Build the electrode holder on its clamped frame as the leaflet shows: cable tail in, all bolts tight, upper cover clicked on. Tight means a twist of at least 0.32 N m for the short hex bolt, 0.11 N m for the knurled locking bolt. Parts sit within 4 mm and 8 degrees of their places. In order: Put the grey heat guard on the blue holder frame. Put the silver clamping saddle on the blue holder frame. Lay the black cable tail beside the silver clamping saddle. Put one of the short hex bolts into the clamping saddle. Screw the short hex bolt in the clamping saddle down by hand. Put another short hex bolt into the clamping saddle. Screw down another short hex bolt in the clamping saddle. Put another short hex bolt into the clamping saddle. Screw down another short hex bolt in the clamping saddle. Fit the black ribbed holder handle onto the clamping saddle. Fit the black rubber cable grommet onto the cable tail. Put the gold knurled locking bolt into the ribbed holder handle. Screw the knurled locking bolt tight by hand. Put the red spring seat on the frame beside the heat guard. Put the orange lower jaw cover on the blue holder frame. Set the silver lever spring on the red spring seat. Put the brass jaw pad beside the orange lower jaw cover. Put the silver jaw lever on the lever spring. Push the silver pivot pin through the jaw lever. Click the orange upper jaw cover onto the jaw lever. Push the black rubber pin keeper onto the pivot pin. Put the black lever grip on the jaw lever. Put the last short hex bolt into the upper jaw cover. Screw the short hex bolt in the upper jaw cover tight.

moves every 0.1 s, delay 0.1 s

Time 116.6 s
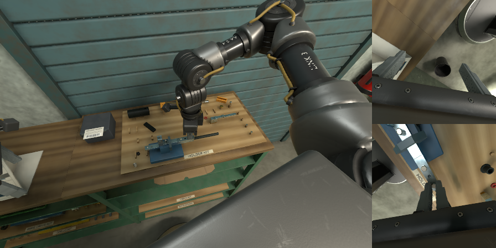C550 R504628340501600501512499599009e556535358 L385605291500600500564500423110e360512240 E473550

R500501500500558500500
R500501500500538500500
R500501501500517500500
hold
hold
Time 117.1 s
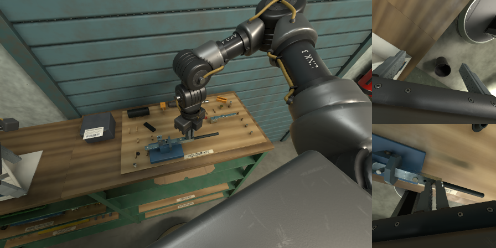C550 R504628340501600500571500571009e555533358 L385605291500600500564500423110e360512240 E473550

R500501501501500500510
R500501501500500500509
hold
hold
R500499499501496500500
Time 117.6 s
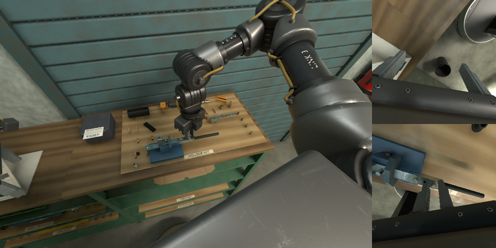C550 R504628340501600500571500570018e555533357 L385605291500600500564500423110e360512239 E473550

R500499499500475500500
R500499500500453500500e499494499
R500500501500440500500
R500500500500437500500
R500501499499437500500
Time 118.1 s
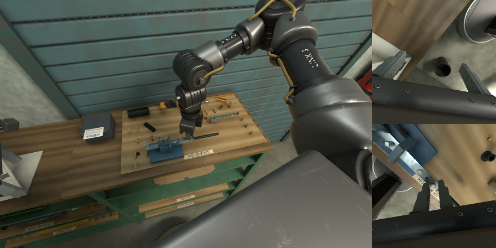C550 R504628341500600501515499599018e555532357 L385605291500600500564500423110e360512240 E473550

R500500500499439500500e500496499
R500500500500453500500
R500499500500468500500
R500500500500477500500
R500500500500479500500
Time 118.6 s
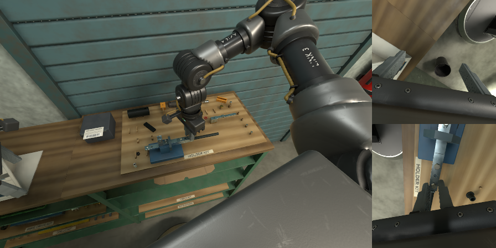C550 R504628340500600500438500579018e555531357 L385605291500600500564500423110e360512240 E473550

R500500500500479500500
R500500500500477500500
R500500500500463500500e498496499
R500500500500448500500
R500499500500439500500
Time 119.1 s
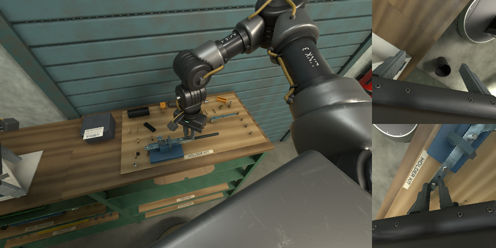C550 R503628340500600500408500539018e555531357 L385605291500600500564500423110e360512239 E473550

R500500499500438500500
R500500500500437500500e499495499
R500500500500436500500
R500499500500437500500
R500500499500437500500e498496499
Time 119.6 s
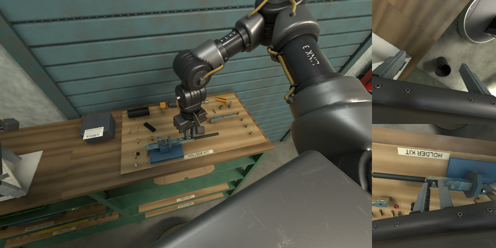C550 R503628340500600500422500438018e554529357 L385605291500600500564500423110e360512240 E473550

R500500500500436500500
R500500500500436500500
R500500500500437500500
R501500500500437500500e498495498
R501500500500437500500
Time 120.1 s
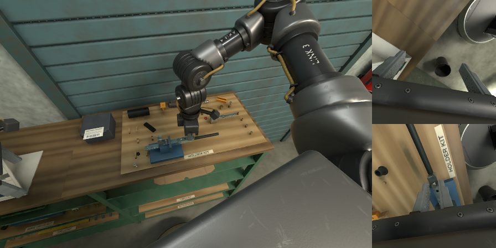C550 R504629340500600500530500405018e553527356 L385606291500600500564500423110e360512240 E473550

R500499500499437499500
R500500499499436499500
R500500500500441500482e499497499
R501500500500461500500
R500499500500483500500
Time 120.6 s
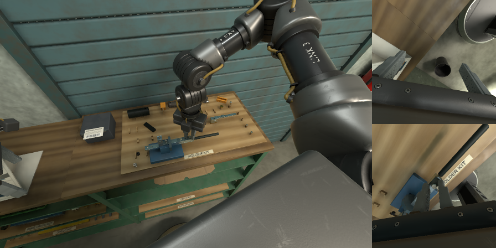C550 R504628340500600500596500471011e552526355 L385605291500600500564500423110e360512240 E473550

hold
R500500500500504500500
R500500500500525500500
R500500500500547500500e500501500
R500500500500560500500
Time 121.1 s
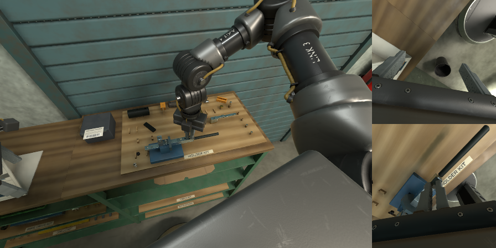C550 R504628340501600500584499446009e553526356 L385605291500600500564500423110e360512240 E473550

R500500500500564501500
R500500500501563501500
R499500500501563500500e500502501
R499500500500562500500
R499500500500563500500
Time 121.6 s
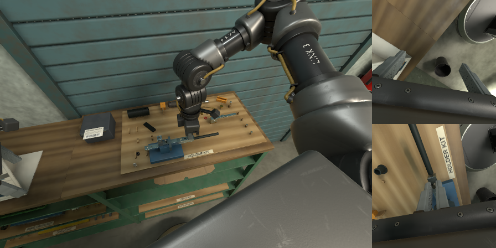C550 R504628340501600500491500400009e553528356 L385605291500600500564500423110e360512240 E473550

R499500500501563500500e500502501
R499500500501563500500
R499500501501564500500
R500500501500564501500e503502500
R500500501501563501500
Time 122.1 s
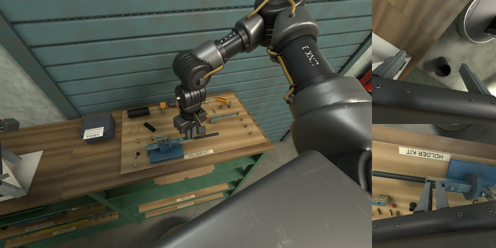C550 R504628340501600500412501452009e554529357 L385605291500600500564500423110e360512240 E473550

R500500501501563500500
R500500501501563500500
R500500501500564500500e499502500
R500500501500564500500
R500500501500563500500
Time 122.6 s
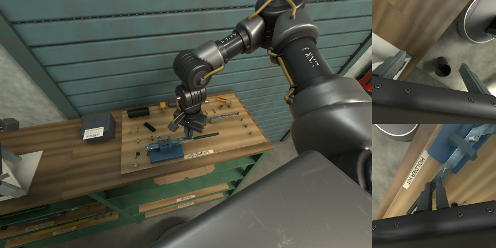C550 R504629340500600500417500556009e555531357 L385605291500600500564500423110e360512240 E473550

R500500501501563500500
R500500501501563500500e499502500
R500500500500564500500
R500500500500564500500
R500500500500563500500e502502501
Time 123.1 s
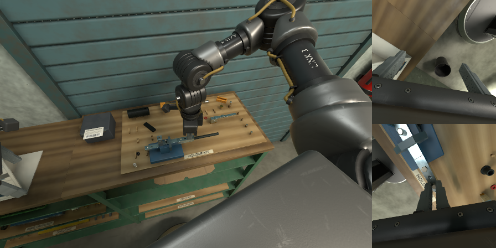C550 R503628340500600500522500598009e555533358 L385605291500600500564500423110e360512240 E473550

R500500500500559500500
R500500500500539500500
hold
hold
hold
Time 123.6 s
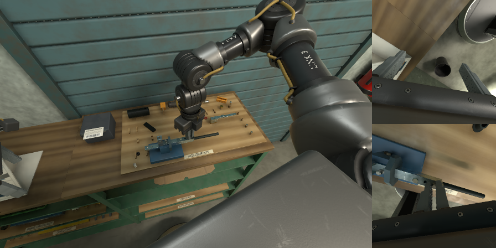C550 R503629340500600500571500571009e555534358 L385605291500600500564500423110e360512240 E473550

R500500500501500500510
R500500500501500500509
R500500500500500500500
hold
R501500500500487500500
R501500500500464500500e499496499
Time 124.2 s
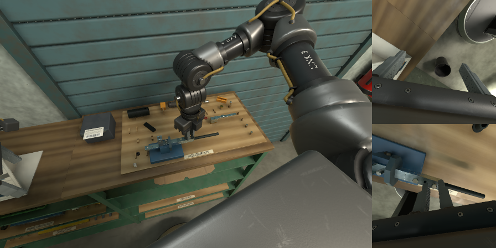C550 R503629340500600500570500571018e556534358 L385605291500600500564500423110e360512240 E473550

R500500500500445500500
R499499499500438500500
R500500499500437500500
R501500500500437499500e498495499
R501500500500437499500
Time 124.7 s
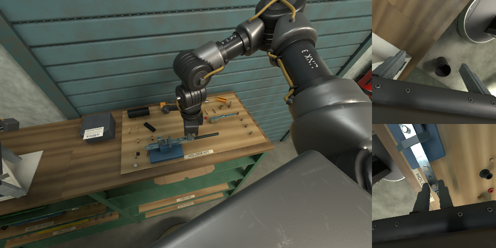C550 R504629340500600500483500598018e555533358 L385605291500600500564500423110e360512240 E473550

R500499500500437500500
R500499500500437500500e499496499
R500500500500437500500
R500500500500436500500
R500500500499436500500e499496499
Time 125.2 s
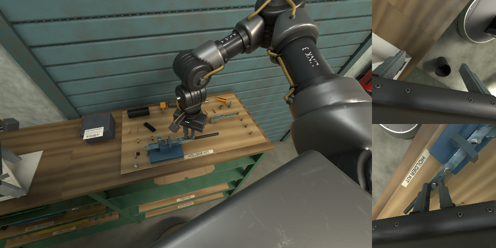C550 R504629340500600500405500531018e554530357 L385605291500600500564500423110e360512240 E473550

R500499500500436500500
R500499500500436500500
R500500499500437500500e498497499
R500500500500437500500
R500500500500437500500
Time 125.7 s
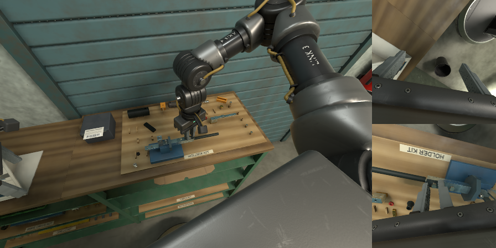C550 R504629340500600500429500429018e554529357 L385606291500600500564500423110e360512240 E473550

R500500500500437500500e497496498
R500500500500437500500
R500499500500436500500
R500499500499437500500
R500500500500437500500e499496499
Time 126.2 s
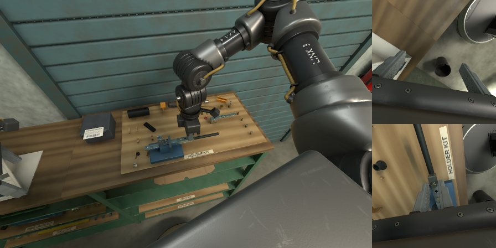C550 R504628340500600500541500409018e553527356 L385605291500600500564500423110e360512240 E473550

R500500500500438500500
R501500500500437499500
R500499500500449499482e498496499
R500500500500472500500
hold
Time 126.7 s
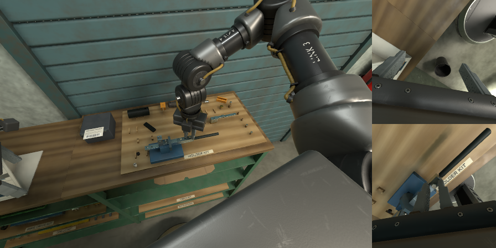C550 R504628340501600500596500474010e552525355 L385605291500600500564500423110e360512240 E473550

hold
hold
hold
R500500500500513500500
R500500500500535500500
R500500500500553500500e501502501
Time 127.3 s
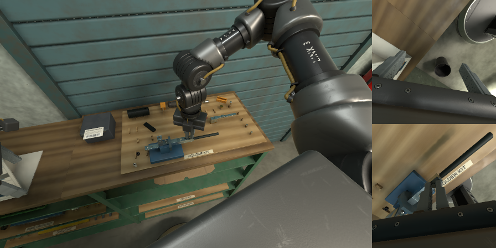C550 R504628340500600500595500469009e552525356 L385605291500600500564500423110e360512240 E473550

R500500500500560500500
R500500500500561501500
R500500500501561501500e503504501
R500500500501560500500
R500500500500561500500e499501500
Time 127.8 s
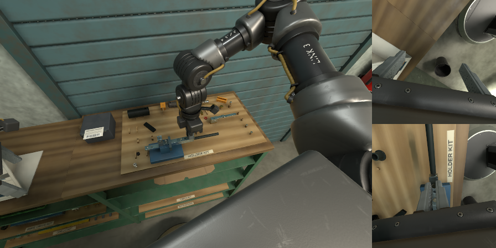C550 R504628340500600500527500404009e554528356 L385605291500600500564500423110e360512240 E473550

R500500500500561500500
R500500500501562500500
R500500500501561500500e501503501
R500500500500561500500
R500500500500560500500
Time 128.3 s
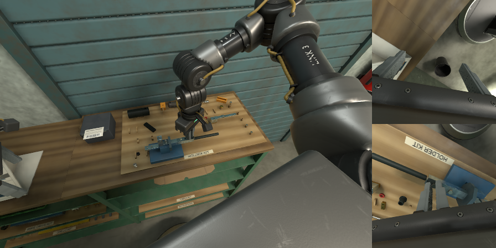C550 R504628340500600500430500429009e554529357 L385606291500600500564500423110e360512240 E473550

R500500500501561500500e501502501
R500500500501562500500
R500500500500561500500e500501500
R500500501500561500500
R500501500500561500500
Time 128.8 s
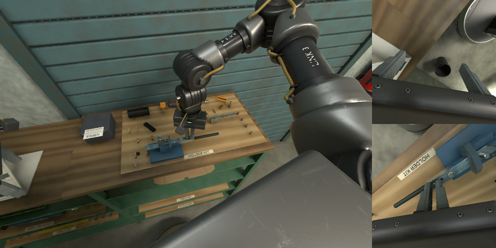C550 R504628340500600500403500525009e554530357 L385605291500600500564500423110e360512240 E473550

R500501500501562500500e500503501
R500501500501561500500
R500501500500548500500
R500500500500526500500
hold
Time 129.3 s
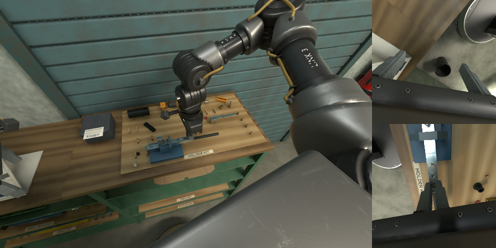C550 R504628340501600500469500595009e555532357 L385605291500600500564500423110e360512240 E473550

R500500500500501500500
hold
R500500500500500500510
R500500500500500500508
R500501500500498500500
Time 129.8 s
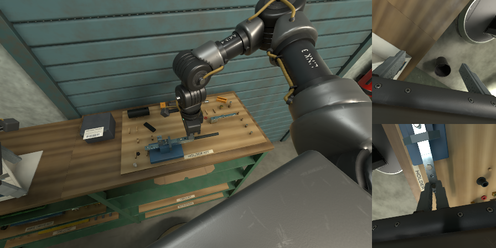C550 R504628340501600500476500597009e555532357 L385605291500600500564500423110e360512240 E473550

R500501500500486500500
R500501500500472500500e498497499
R499501499500464500500
R499501499500467500483
R499501499500495500500
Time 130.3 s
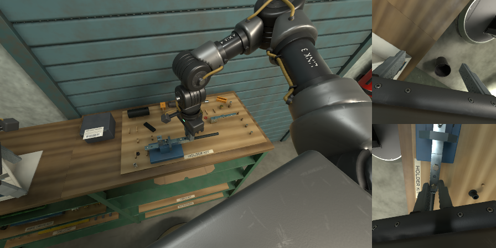C550 R503629340501600500442500582011e554531357 L385605291500600500564500423110e360512240 E473550

R499500500500527500500
R499500500500547500500e501502501
R499500501500551501500
R499500501500551501500
R500500501500547500510e500501500
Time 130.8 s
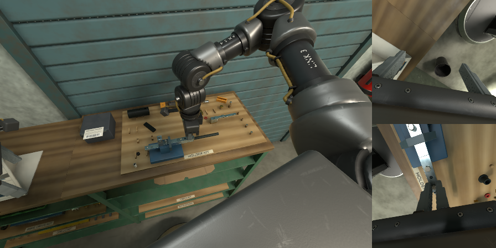C550 R503629340500600500500500600009e555533358 L385605291500600500564500423110e360512240 E473550

R500500501500532500508
R500500500500510500500
R500500499500484500500
R500500499500463500500
R500500499500451500500
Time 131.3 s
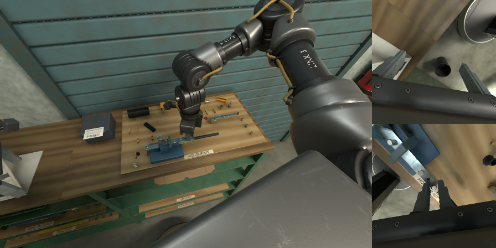C550 R503629340501600500513500599017e555533358 L385606291500600500564500423110e360512240 E473550

R500500499500448500500e498496499
R501500499500449500500
R501500499500456500483
R500500500500487500500
R500500500500524500500e500498500
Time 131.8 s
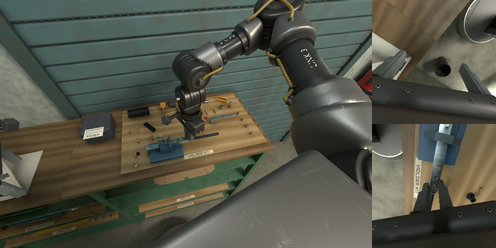C550 R503629340500600500437500578017e554532357 L385605291500600500564500423110e360512240 E473550

R500500501500546500500
R500500501500551500500
R499500501500550500500
R500500501500547500508
R500500501500532500500
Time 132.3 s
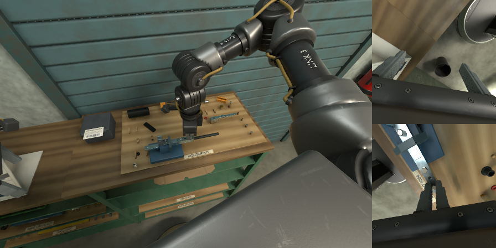C550 R503629340501600500508500600009e554533357 L385605291500600500564500423110e360512240 E473550

R500500500500512500500
R499500500500484500500e498496499
R500500499500462500500
R500499499500451500500
R501499499500449500500
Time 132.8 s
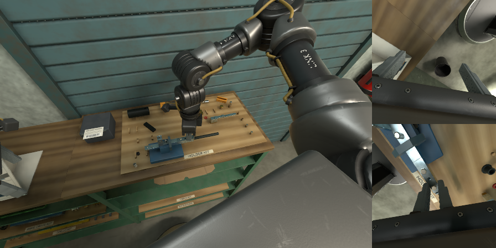C550 R503629340501600500495500600017e554532357 L385605291500600500564500423110e360512239 E473550

R500500499500449500500e499497500
R501500499500455500483
R500500500500488500500
R500500500500525500500e500500500
R500500500500546500500
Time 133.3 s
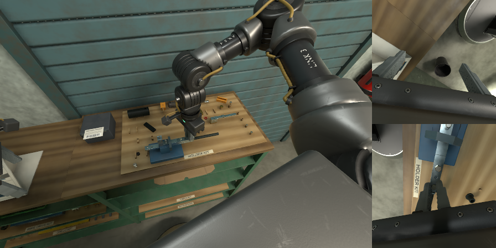C550 R503629340501600500444500583010e554532357 L385606291500600500564500423110e360512240 E473550

R499500501500550500500
R500500501500551500500e501502500
R500500501501548500508
R500500501501532500500
R500500500500511500500
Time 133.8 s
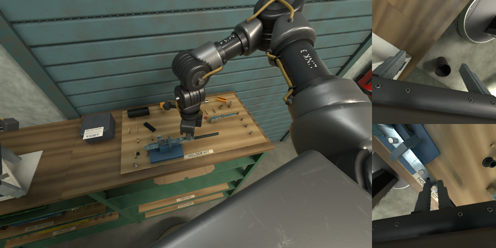C550 R503629340501600500523500597017e554533357 L385605291500600500564500423110e360512240 E473550

R500500500500484500500
R500500499500462500500
R500500499500451500500e500496500
R500500499499449500500
R500500499500449500500
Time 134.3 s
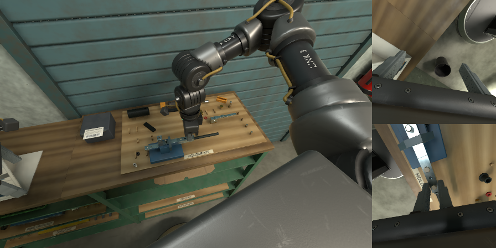C550 R503629340500600500469500595017e554532357 L385605291500600500564500423110e360512240 E473550

R500500499500456500483e498497499
R500500500500488500500
R500499500500524500500
R500500500500545500500
R500500501500551500500e500501500
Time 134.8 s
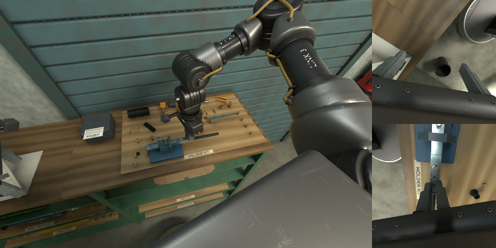C550 R503629340500600500458500591010e554532357 L385605291500600500564500423110e360512240 E473550

R500500501500551500500
R500500501501548500500
R500499501501531500500
R500499500500513500500
hold
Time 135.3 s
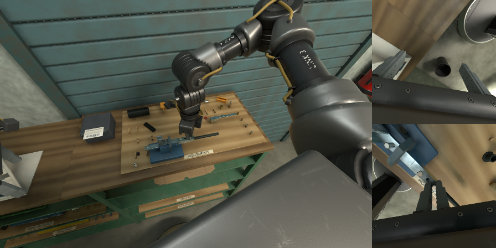C550 R503629340501600500527499596010e554533358 L385605291500600500564500423110e360512240 E473550

hold
hold
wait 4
R500498500500501500510
R500498500500498500507
R500499499500482500500
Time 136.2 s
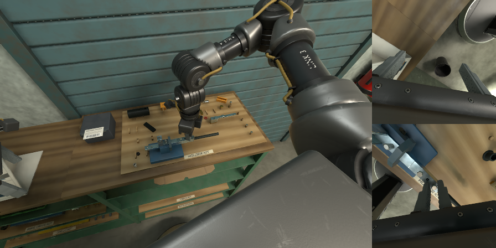C550 R503629340501600500528500596020e554533358 L385605291500600500564500423110e360512239 E473550

R500500499500463500500e498497499
R500501499500452500500
R500500499500449500500
R501500499500448500500e499497499
R501500499500455500483
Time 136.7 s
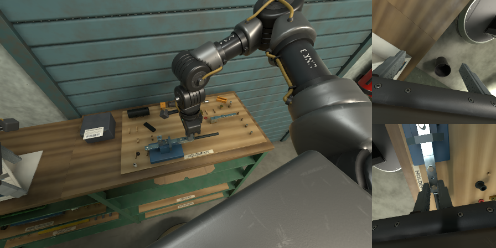C550 R503629340500600500453500588017e554532357 L385605291500600500564500423110e360512240 E473550

R500500499500488500500
R500500500500524500500
R499500501500546500500e501502501
R499500501500550500500
R500500501500550500500
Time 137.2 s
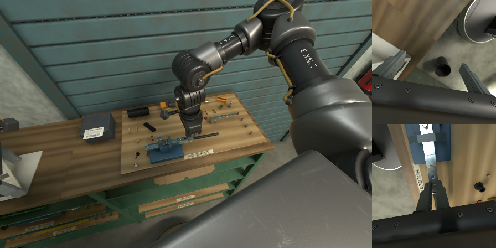C550 R503629340501600500475500597010e554532357 L385605291500600500564500423110e360512239 E473550

R500500501500547501510e502501500
R500500500500532501507
R500500500500511500500
R500500499500484500500
R500500499500462500500
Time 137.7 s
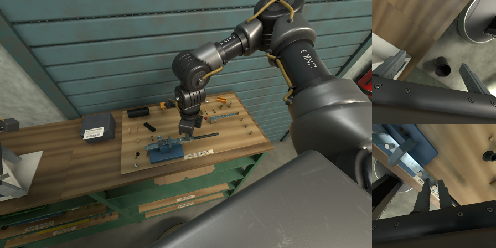C550 R503629340500600500526500597017e554533358 L385606291500600500564500423110e360512240 E473550

R500500499500451500500
R501500499500449500500e499497499
R500499499500449500500
R500499499500455500483
R500500500500487500500
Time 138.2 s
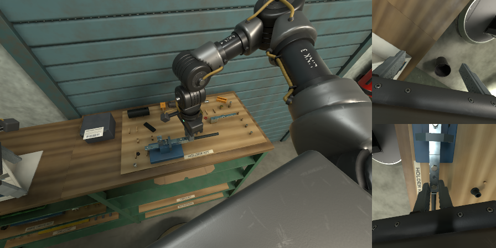C550 R503629340500600500446500584017e554532357 L385605291500600500564500423110e360512240 E473550

R500500500500524500500e500500500
R500500501500546500500
R500500501500550500500
R500500501500551500500e500502500
R500500501500548500508
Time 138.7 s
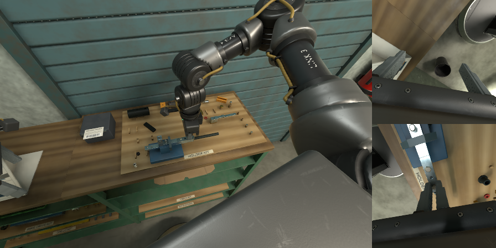C550 R503629340500600500500500600009e555533357 L385605291500600500564500423110e360512239 E473550

R500500500500532500500
R500500500500511500500
R500500500500483500500
R500500499500462500500
R500500499500451500500e498495499
